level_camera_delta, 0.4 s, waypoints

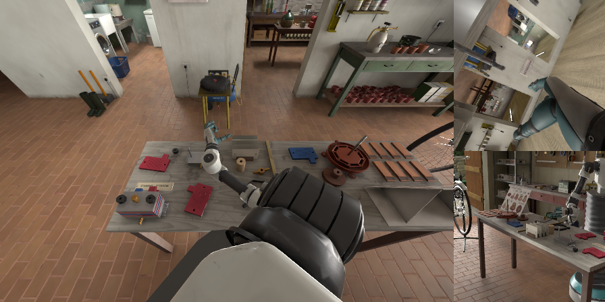R -33 532 610, 60 7 80, -78 -18 60, 96, tips 15 -11 124, 24 102 125, 6 104 125, -10 40 66, -21 39 60. Base. Head -50 49. Camera 729, 0 75 66, 100 0 0

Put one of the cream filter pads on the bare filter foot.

R550520530482531532462t500522501i500477500m500479500r500500500l500500500 B500500501 E500500
